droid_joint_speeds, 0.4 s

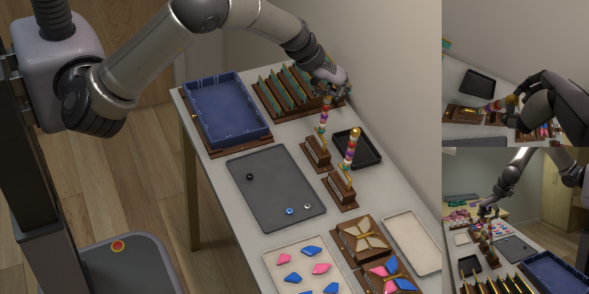R joints 140 10 14 95 104 36 -87, 586 -169 211, 0 0 -100, 85 -52 0, 8, tips 14 24 90, 15 53 92, 6 37 57, -8 34 51. Torso joints 812. Base. Camera -2 -937 1088, 26 61 -75, 92 -39 0

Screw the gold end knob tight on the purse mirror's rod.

[-0.43, -0.41, 0.01, -0.88, 0.89, 1.26, 0.91, 1.00, 0.000, 0.000, 0.000, 0.000, 0.000, 0.000, 0.000, 0.000, -0.003, 0.000, 0.000, -0.004, 0.000, 0.000, 0.000, 0.000]
